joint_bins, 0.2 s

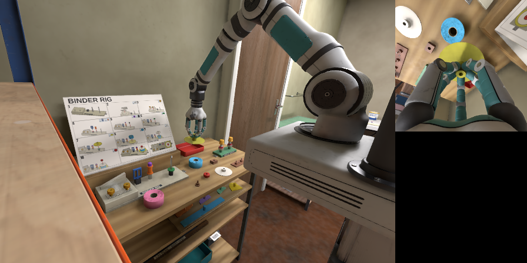R joints 6 41 97 0 42 12, 619 -55 144, 0 -1 -100, 96 -29 0, 17, tips 0 -16 146, 15 -5 146, 9 13 146, -10 13 147, -16 -5 146. Torso joints 784. Base. Camera -32 563 458, 68 -66 -31, -68 -73 7

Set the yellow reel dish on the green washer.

112 117 142 128 125 131 3 128 128 128 128 128 128 128 128 128 128 128 128 128 128 128 128 128 128 128
